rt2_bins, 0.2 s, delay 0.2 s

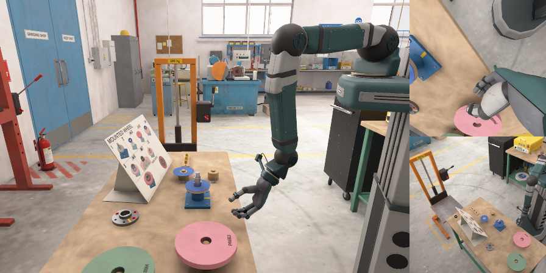R 436 307 84, 79 57 -24, -25 -5 -97, 30, tips 15 24 124, 21 69 125, 4 69 125. Base. Camera 241 1040 572, 36 -88 -31, -93 -38 0

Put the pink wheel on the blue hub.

0 119 147 120 130 126 138 176 128 128 128 128 128 128 128 128 128 128 128 128
